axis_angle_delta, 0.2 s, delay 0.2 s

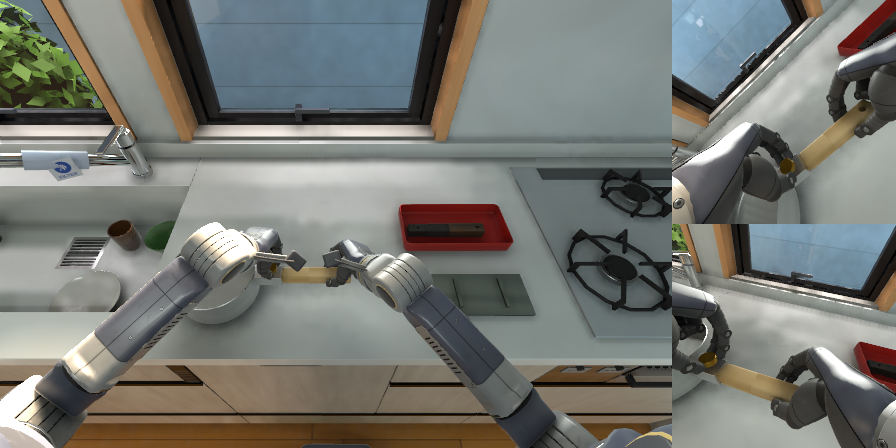R 478 12 62, 2 48 -87, 100 -3 1, 23, tips 15 28 124, 23 66 125, 6 66 125, -10 43 56, -22 42 51. L 475 135 90, 0 0 -100, -99 12 0, 16, tips 16 -32 124, 24 -63 125, 6 -64 125, -10 -40 62, -21 -40 56. Base. Camera 110 0 671, 64 0 -77, 0 -100 0

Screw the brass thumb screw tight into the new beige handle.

right position: 0.0 0.0 0.0; rotation: 0.05 0.04 -1.00 0.1; gripper: 0.8; thumb: 0.3 2.1 -0.7; index: -0.1 -1.0 -0.3; middle: 0.0 -1.1 -0.4; ring: 0.0 0.0 0.0; little: 0.0 0.0 0.0
left position: 0.0 0.1 -0.1; rotation: 0.00 0.00 -1.00 43.5; gripper: 0.2; thumb: 0.0 -1.8 -0.6; index: -0.2 0.9 -0.3; middle: 0.0 0.9 -0.3; ring: 0.0 -0.1 -0.4; little: 0.1 -0.1 -0.3
base: 0.0 0.0 0.0
